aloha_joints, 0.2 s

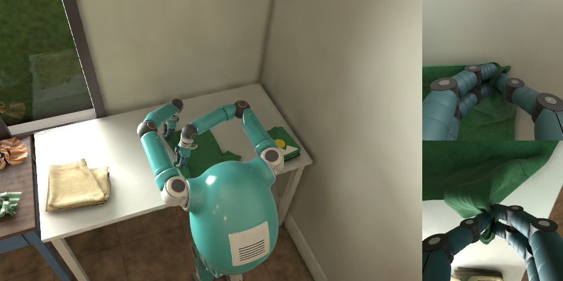R joints 119 29 -74 109 -87 75 104, 352 130 114, 0 25 -97, -100 -2 0, 0, tips 0 -12 146, 12 6 147, -12 5 147. L joints 125 37 -105 68 -80 81 56, 617 122 61, 7 28 -96, 100 3 8, 0, tips 0 10 145, 12 -3 147, -12 -2 145. Torso joints 399. Base. Camera -726 443 1608, 59 -27 -76, -37 -93 4
[2.178, 0.643, -1.837, 1.182, -1.388, 1.422, 0.983, 0.00, 0.000, 0.010, 0.145, 0.012, -0.003, 0.147, -0.012, -0.002, 0.145, 2.083, 0.511, -1.299, 1.896, -1.517, 1.304, 1.824, 0.00, 0.000, -0.012, 0.146, 0.012, 0.006, 0.147, -0.012, 0.005, 0.147, 0.399, 0.000, 0.000, 0.000]

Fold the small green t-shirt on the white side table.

[2.191, 0.592, -1.852, 1.151, -1.402, 1.453, 1.001, 0.00, 0.000, -0.016, 0.130, 0.012, 0.019, 0.134, -0.012, 0.017, 0.135, 2.049, 0.614, -1.274, 1.998, -1.525, 1.280, 1.822, 0.00, 0.000, 0.018, 0.128, 0.012, -0.016, 0.134, -0.012, -0.019, 0.134, 0.399, 0.000, 0.000, 0.000]
